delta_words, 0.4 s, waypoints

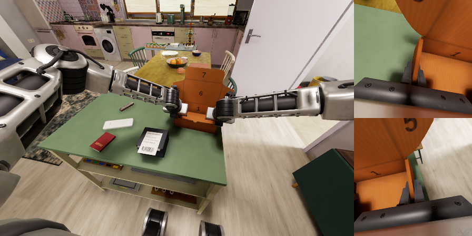R 195 403 425, 18 78 61, 96 -1 -27, 8. L 10 417 480, 16 82 55, 96 0 -27, 8. Base. Camera 435, 0 68 73, 100 0 0

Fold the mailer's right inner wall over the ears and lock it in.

R right 5 down 4 near 2 tipaway 0 open 15 L down 3 tipaway 0 open 1 B500500500
